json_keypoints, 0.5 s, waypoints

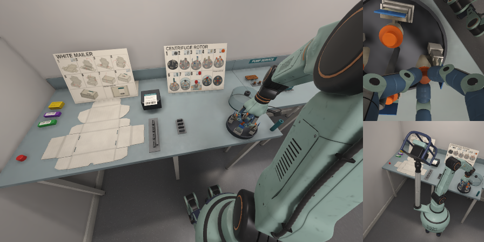R 307 -232 973, -2 9 -100, -24 97 9, 10, tips 0 -11 145, 12 7 147, -12 7 147. Base. Head -17 53. Camera 45 188 1477, 57 -18 -80, -29 -96 0
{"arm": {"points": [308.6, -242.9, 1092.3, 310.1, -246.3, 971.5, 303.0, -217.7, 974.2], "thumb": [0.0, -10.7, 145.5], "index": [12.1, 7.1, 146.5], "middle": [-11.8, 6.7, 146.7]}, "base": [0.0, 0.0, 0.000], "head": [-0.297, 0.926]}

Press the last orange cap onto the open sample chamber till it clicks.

{"arm": {"points": [308.6, -242.7, 1080.5, 308.9, -241.5, 960.1, 304.1, -222.2, 961.9], "thumb": [0.0, -0.1, 139.5], "index": [-4.2, -1.7, 136.3], "middle": [4.1, -2.4, 136.5]}}
